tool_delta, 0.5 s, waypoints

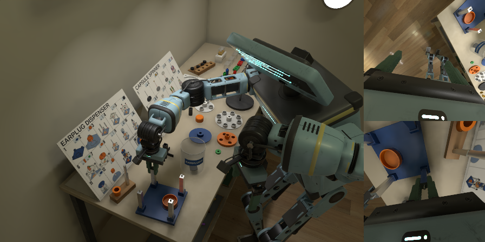R -112 935 829, 0 100 0, -94 0 34, 15. L 180 692 546, 0 100 1, -23 -1 97, 110. Base. Camera 1048, 0 63 78, 100 -1 0

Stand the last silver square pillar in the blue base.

R500500500500500500513 L501500500 B500500500
